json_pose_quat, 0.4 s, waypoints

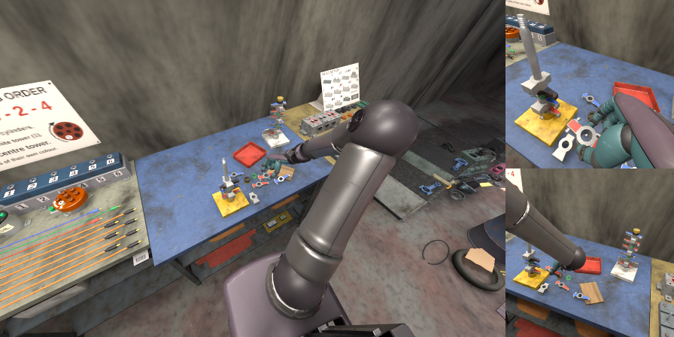R 476 -102 1018, -17 47 -86, 94 34 0, 13, tips 15 27 124, 15 64 125, 7 45 62, -10 43 56, -22 42 51. Base. Head -19 48. Camera 16 126 1638, 63 -22 -75, -33 -94 0
{"arm": {"position": [0.476, -0.102, 1.018], "rotation": [0.214, -0.555, -0.790, -0.148], "gripper": 0.013, "thumb": [0.015, 0.027, 0.124], "index": [0.015, 0.064, 0.125], "middle": [0.007, 0.045, 0.062], "ring": [-0.010, 0.043, 0.056], "little": [-0.022, 0.042, 0.051]}, "base": [0.000, 0.000, 0.000], "head": [-0.340, 0.843]}

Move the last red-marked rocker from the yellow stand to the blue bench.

{"arm": {"position": [0.472, -0.114, 0.907], "rotation": [0.206, -0.580, -0.773, -0.154], "gripper": 0.000, "thumb": [0.018, 0.049, 0.117], "index": [0.019, 0.043, 0.117], "ring": [-0.010, 0.042, 0.056], "little": [-0.021, 0.041, 0.051]}, "head": [-0.338, 0.843]}
